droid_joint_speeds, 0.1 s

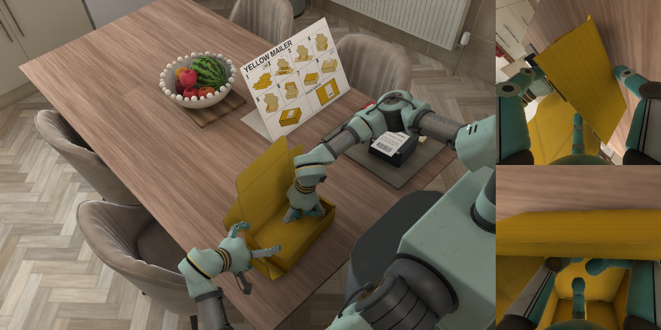R joints 74 16 -100 94 -135 84 83, 476 -6 16, 9 10 -99, -90 43 -3, 10, tips 0 1 144, 17 10 108, -16 9 108. L joints 22 43 -18 105 -118 97 96, 444 188 106, 9 -76 -64, -8 63 -77, 112, tips 0 66 146, 54 -32 146, -54 -31 147. Torso joints 360. Base. Camera -47 526 1127, 54 -38 -75, -66 -75 -9

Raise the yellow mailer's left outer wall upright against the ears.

[0.00, 0.00, 0.00, 0.00, 0.00, 0.00, 0.00, 0.82, 0.000, 0.000, 0.000, 0.000, 0.000, 0.000, 0.000, 0.000, 0.000, -0.05, -0.11, 0.17, 0.04, 0.16, -0.05, 0.10, 0.24, 0.000, 0.000, 0.000, 0.000, 0.000, 0.000, 0.000, 0.000, 0.000, 0.000, 0.000, 0.000, 0.00]
